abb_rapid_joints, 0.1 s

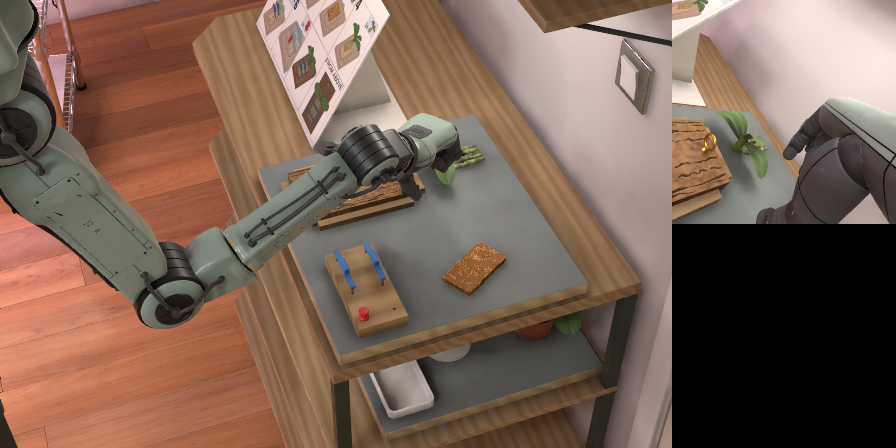R joints 14 15 102 25 -67 -30, 706 -46 131, 30 5 -95, 91 28 30, 43, tips 19 14 148, 19 99 150, 8 52 90, -14 48 79. Torso joints 744. Base. Camera -204 -1039 1372, 41 57 -71, 79 -62 -4
MoveAbsJ [13.8,14.9,101.5,25.0,-67.2,-30.1], vmax, fine, tool0;
g_MoveTo 42.9;
Set_thumb [19.4,13.6,148.5];
Set_index [19.1,99.0,150.0];
Set_middle [7.9,52.3,89.7];
Set_ring [-13.7,48.2,79.3];
Set_torso [744.0];
Set_base [0.0,0.0,0.0];

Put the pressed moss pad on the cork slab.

MoveAbsJ [19.1,16.2,97.6,37.5,-69.9,-49.2], vmax, fine, tool0;
g_MoveTo 43.6;
Set_thumb [19.1,13.3,148.9];
Set_index [19.6,98.9,149.8];
Set_middle [7.9,52.3,89.8];
Set_ring [-13.7,48.2,79.1];
Set_base [-0.1,0.0,0.0];
